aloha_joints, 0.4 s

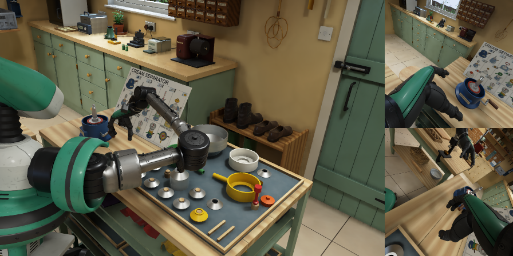R joints 101 59 -78 106 111 -68 -28, 492 -132 127, 0 1 -100, 26 96 1, 61, tips 15 9 125, 24 85 126, 6 86 125, -10 40 66, -22 39 59. L joints 46 75 -25 113 84 -42 67, 577 242 171, 25 -78 -57, -95 -30 1, 96, tips 15 12 123, 23 -106 124, 6 -106 125, -10 -40 66, -21 -39 60. Torso joints 192. Base. Camera -562 -569 738, 88 13 -45, 17 -98 5
[0.802, 1.317, -0.431, 1.970, 1.465, -0.738, 1.165, 1.00, 0.015, 0.012, 0.123, 0.023, -0.106, 0.124, 0.006, -0.106, 0.125, -0.010, -0.040, 0.066, -0.021, -0.039, 0.060, 1.770, 1.023, -1.363, 1.850, 1.933, -1.192, -0.497, 0.64, 0.015, 0.009, 0.125, 0.024, 0.085, 0.126, 0.006, 0.086, 0.125, -0.010, 0.040, 0.066, -0.022, 0.039, 0.059, 0.192, 0.000, 0.000, 0.000]

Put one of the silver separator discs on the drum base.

[0.802, 1.318, -0.431, 1.971, 1.464, -0.739, 1.167, 1.00, 0.015, 0.012, 0.123, 0.023, -0.106, 0.124, 0.005, -0.106, 0.125, -0.010, -0.040, 0.066, -0.021, -0.038, 0.061, 1.642, 1.259, -1.315, 1.962, 2.105, -1.315, -0.915, 0.64, 0.015, 0.009, 0.125, 0.024, 0.085, 0.126, 0.006, 0.086, 0.125, -0.010, 0.040, 0.067, -0.021, 0.039, 0.060, 0.192, 0.000, 0.000, 0.000]
